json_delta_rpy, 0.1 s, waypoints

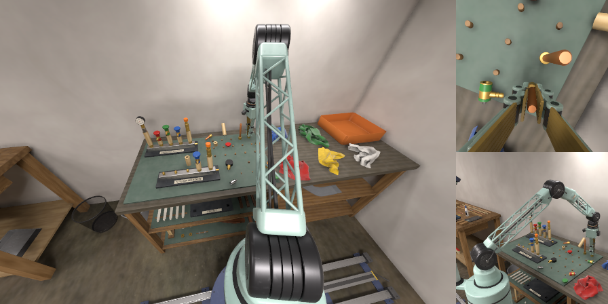R 641 -706 61, 0 0 -100, 94 -35 1, 13. Base. Head -45 41. Camera 39 150 766, 53 -53 -66, -71 -70 0

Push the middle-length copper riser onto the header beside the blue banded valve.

{"arm": {"position": {"x": 0.1, "y": 3.0, "z": 40.5}, "rotation": {"roll": 0.4, "pitch": 0.4, "yaw": 0.0}, "grip": 0.00}, "base": {"forward": 0.1, "left": 0.2, "turn_left": 0.0}, "head": {"pan": 1.0, "tilt": -0.1}}
